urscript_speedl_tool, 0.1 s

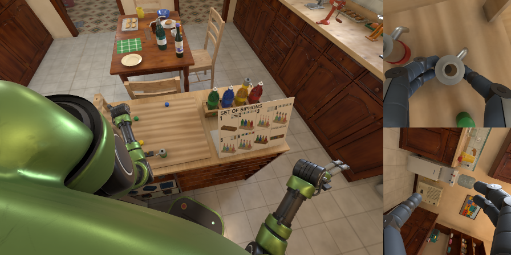R 606 634 166, 94 24 25, 12 -90 41, 80, tips 0 -49 146, 12 48 147, -12 48 147. L -468 790 556, -52 85 9, 17 0 99, 30, tips 0 25 145, 12 -19 146, -12 -25 146. Base. Camera 835, 0 85 53, 100 0 0

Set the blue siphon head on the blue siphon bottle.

speedl(in_tool([0.000, 0.000, 0.000, 0.00, 0.00, 0.00]), a=5) # right
rq_move(94) # right
set_thumb([0.000, 0.000, 0.000]) # right
set_index([0.000, 0.000, 0.000]) # right
set_middle([0.000, 0.000, 0.000]) # right
speedl(in_tool([-0.046, -0.027, -0.032, -0.34, 0.01, 0.56]), a=5) # left
rq_move(225) # left
set_thumb([0.000, 0.000, 0.000]) # left
set_index([0.000, 0.020, -0.007]) # left
set_middle([0.000, 0.012, 0.001]) # left
set_base([0.000, 0.000, 0.00])
